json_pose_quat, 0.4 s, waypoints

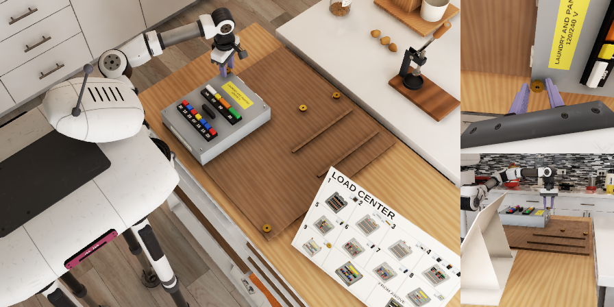R 685 219 95, 0 1 -100, -94 -33 0, 34. Base. Camera -8 -806 1476, 30 45 -84, 78 -62 -6
{"arm": {"position": [0.685, 0.219, 0.095], "rotation": [0.002, -0.817, 0.577, 0.004], "gripper": 0.034}, "base": [0.000, 0.000, 0.000]}

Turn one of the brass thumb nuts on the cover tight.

{"arm": {"position": [0.685, 0.220, 0.094], "rotation": [0.001, -0.992, 0.126, 0.001]}}
